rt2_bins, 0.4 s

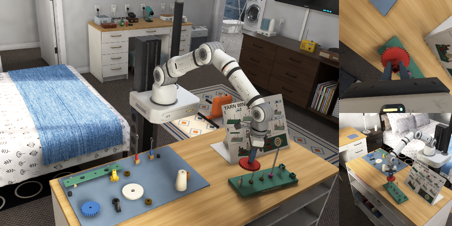R 735 18 1019, -1 0 -100, -75 66 0, 19. Base. Camera 1436 -959 1811, -71 52 -47, 56 83 8

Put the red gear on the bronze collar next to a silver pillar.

0 139 140 125 127 127 126 255 128 128 128
